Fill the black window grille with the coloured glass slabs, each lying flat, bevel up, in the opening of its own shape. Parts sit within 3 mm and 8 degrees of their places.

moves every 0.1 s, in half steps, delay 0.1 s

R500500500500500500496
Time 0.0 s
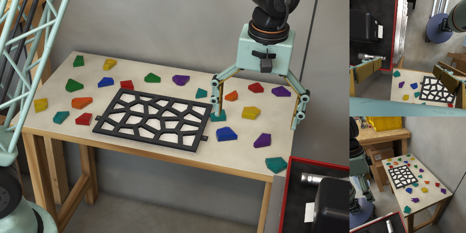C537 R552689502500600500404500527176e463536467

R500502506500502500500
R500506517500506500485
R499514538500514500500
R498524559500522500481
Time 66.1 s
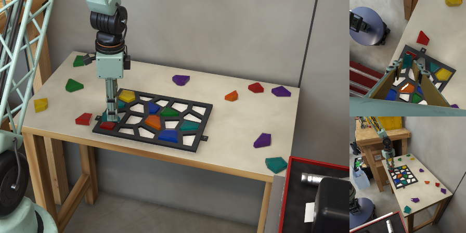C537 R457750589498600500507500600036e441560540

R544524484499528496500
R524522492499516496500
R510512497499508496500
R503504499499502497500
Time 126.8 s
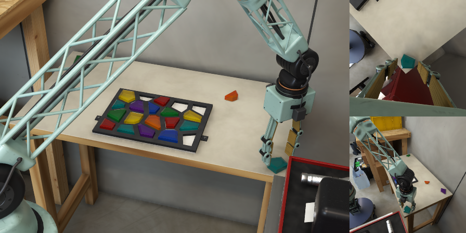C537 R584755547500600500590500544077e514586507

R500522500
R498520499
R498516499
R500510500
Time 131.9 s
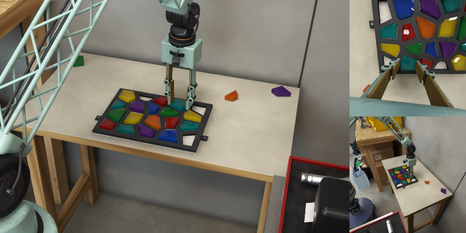C537 R509759622500600500409500540057e468587555

hold
hold
hold
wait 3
R500486500
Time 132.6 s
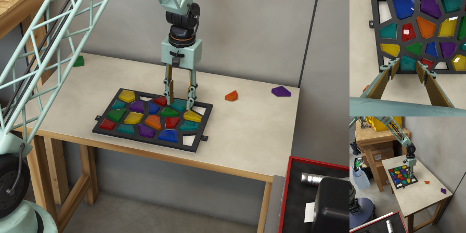C537 R509759622500600500409500540062e468587555

R502470501
R508460501508504496500
R522460504513508494503
R544468507515514493500
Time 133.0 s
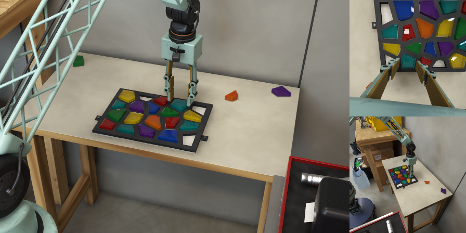C537 R510753623502600504409500542062e467581550

R567480515516522491505
R591492524516530491500
R608498530515536488500
R616504531515538486500
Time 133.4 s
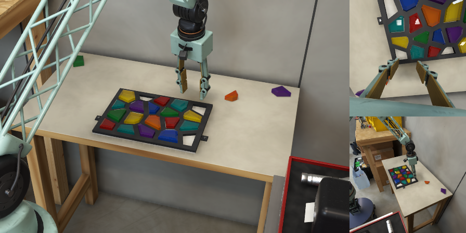C537 R527749627510599514419500559067e473582547

R616502533514540486500
R618500534508540488500
R621500537505538493500
R621502535502540494500
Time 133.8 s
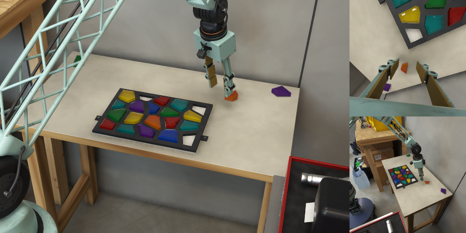C537 R552749634520597516439499580067e483592550

R623502536502540494503
R621502537502538494503
R621502535500538494503
R606502530500534494500
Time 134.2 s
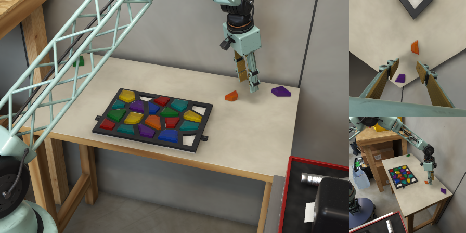C537 R578749642523597509465500594070e494613556

R592504529503530492500
R584504526503526492500
R575514523502522494500
R567524520502520494500
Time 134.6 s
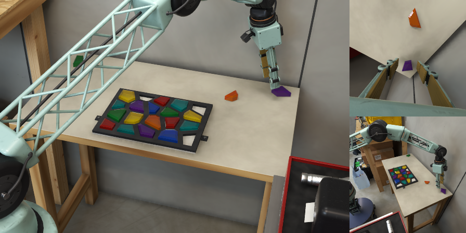C537 R597749648525597503487501599070e503637561

R552524516502516494500
R536524513502512494500
R521518507
hold
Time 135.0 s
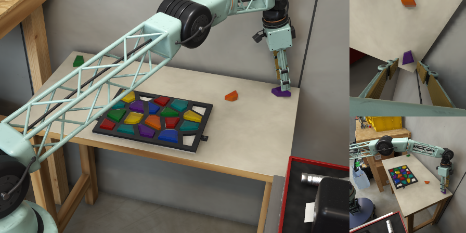C537 R607754651526597500498500600070e508656563

hold
hold
hold
hold
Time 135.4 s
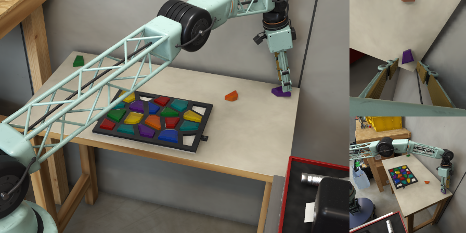C537 R608754651527596501498500600070e507655563

hold
R501500503
hold
hold
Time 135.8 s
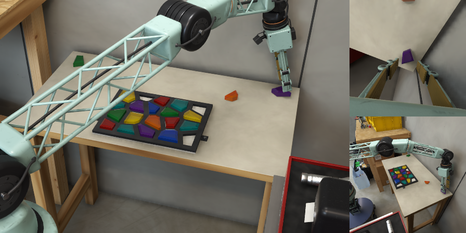C537 R608754651528596501498500600070e507655563

hold
R500508500500502500492
R500518500
R500524500
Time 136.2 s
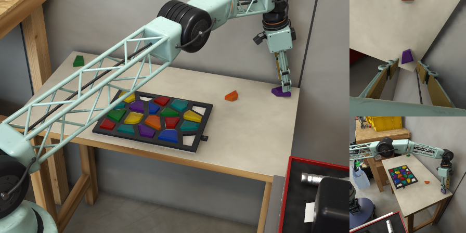C537 R608756651527596500499500600062e507657563

R500522500
R500516500
R500510500
hold
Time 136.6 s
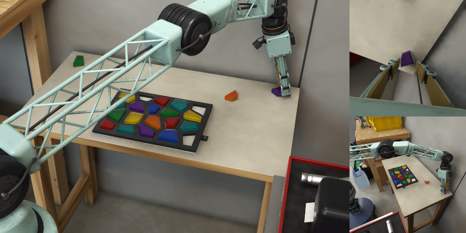C537 R608760651527596500499500600062e508659564

hold
R500500500
R500500500500498500473
hold
R500500500500500500500
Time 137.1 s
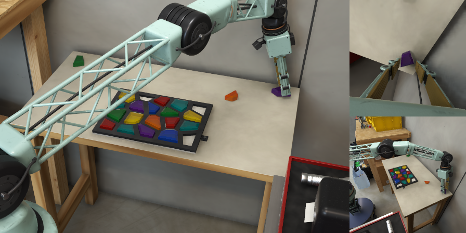C537 R608760651528596501498500600049e508658563

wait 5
R500502500
hold
hold
R500488500
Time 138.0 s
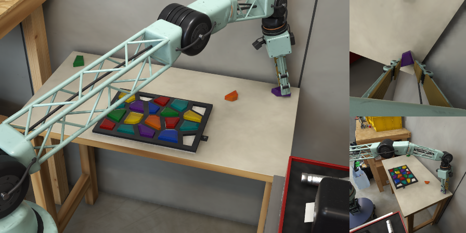C537 R608760651528596500498500600048e508659564

R498474499
R489458494500502500500
R478456490500506500500
R459458483500512500500
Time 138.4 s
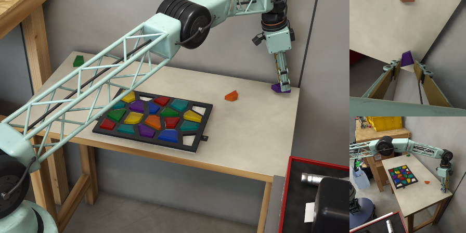C537 R606753650528596501500499600048e506648563

R437466475499518502500
R415476465497522501500
R402480459497526503500
R394488458496530505500
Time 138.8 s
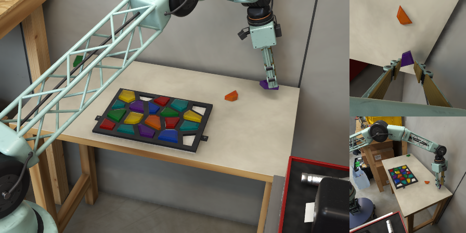C537 R589747643529596497516498599048e495622560

R391496455496532505500
R390500456496532505500
R390498456496530505500
R393500455495530507500
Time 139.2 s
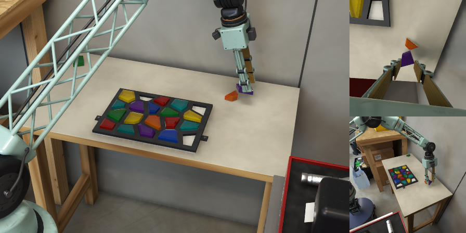C537 R565747634528596492538497593048e483604558

R391502455495532507500
R392508457496532505500
R394516458496530505500
R408524461496528505500
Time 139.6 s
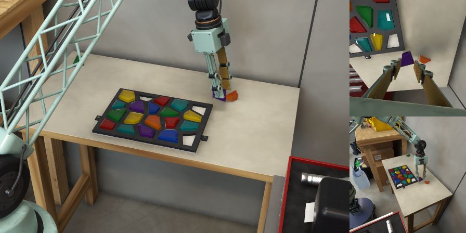C537 R541749623524596486558497582048e472593557

R428524470496522505500
R452526481496516505500
R472524490496510505500
R487514495
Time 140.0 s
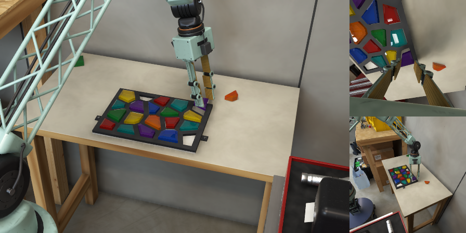C537 R529754618521596481567499574048e468592559

hold
hold
hold
R500502500
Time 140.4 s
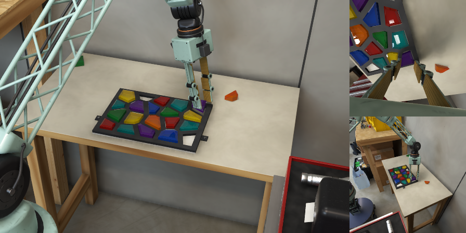C537 R528754618520596481568501574048e468592559

R500504500500502500500
R502508501
R502508501500502500500
R500510500
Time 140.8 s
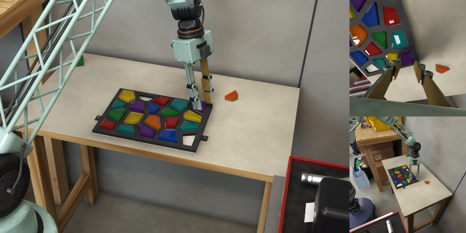C537 R529756618520596480569501573048e469594560

R500510500
R500510500
R500508500
R500506500501500498510
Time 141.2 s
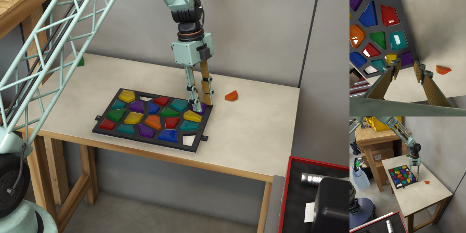C537 R529758618520596481569501573048e469595561

R500504500500500500506
hold
R500502500500500500500
hold
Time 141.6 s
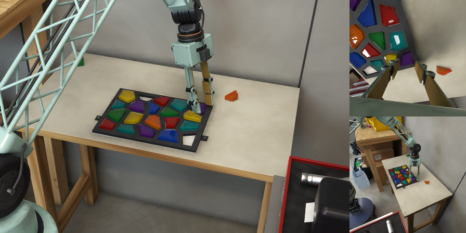C537 R529758618520596481569500573055e469595561

hold
hold
hold
R500484500
R502470501502500501500
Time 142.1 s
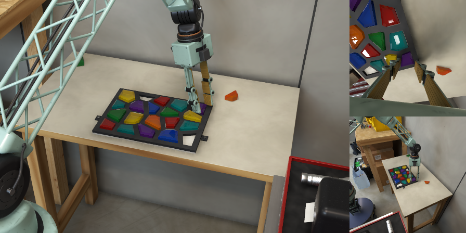C537 R529758618520596481569500573054e469594561

R508458503506498506500
R516460510510496512506
R531472522512490515500
R543488534512486515513
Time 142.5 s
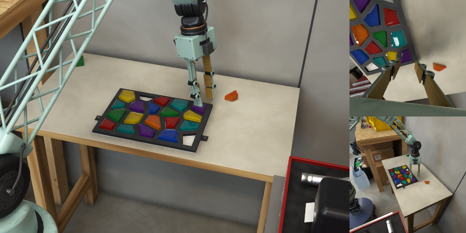C537 R531750620515598486567500575054e472590555

R560498547512482515500
R571502557514478515507
R576506561514474515500
R574512561512476515500
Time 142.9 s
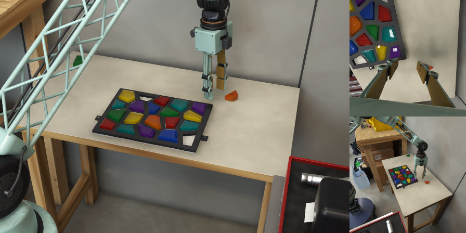C537 R544749631505600495555501584074e484601556

R563520555508480507500
R550528545506484502500
R530526530505488498500
R519522518503492497500
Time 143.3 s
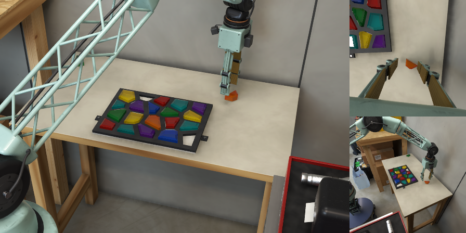C537 R556753642498600498542502591074e493617560

R507512509
R503506503503500497500
hold
hold
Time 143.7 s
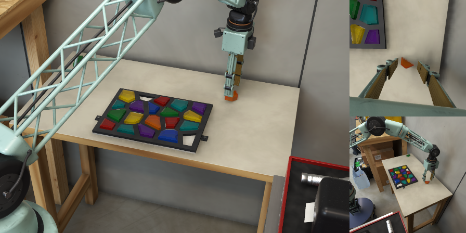C537 R558755643500600500540500592074e493618560

R500512500500500500493
R500520500
R500522500
R501518498
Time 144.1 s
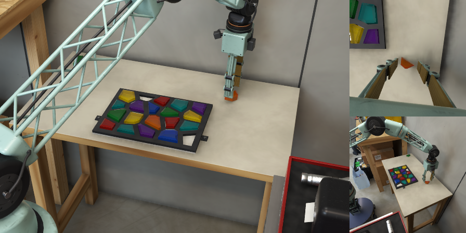C537 R558758643500600500540500592068e494620561

R501512498
R500510500
hold
hold
